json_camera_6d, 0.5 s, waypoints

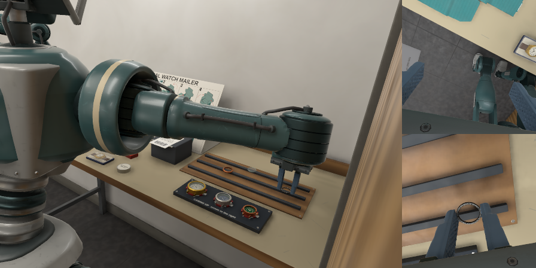R 258 161 826, -6 93 37, 83 25 -50, 30. L -536 -139 963, -7 93 37, 95 18 -27, 110. Base. Camera 486, 7 -93 -37
{"right": {"position": [0.258, 0.161, 0.826], "rotation": [0.552, -0.276, 0.787, 0.831, 0.251, -0.496], "gripper": 0.030}, "left": {"position": [-0.536, -0.139, 0.963], "rotation": [0.320, -0.329, 0.888, 0.945, 0.178, -0.274], "gripper": 0.110}, "base": [0.000, 0.000, 0.000]}

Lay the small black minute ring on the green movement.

{"right": {"position": [0.159, 0.180, 0.759], "rotation": [0.552, -0.270, 0.789, 0.831, 0.254, -0.494], "gripper": 0.025}, "left": {"position": [-0.536, -0.139, 0.963], "rotation": [0.320, -0.330, 0.888, 0.945, 0.178, -0.274], "gripper": 0.110}, "base": [0.000, 0.000, 0.000]}
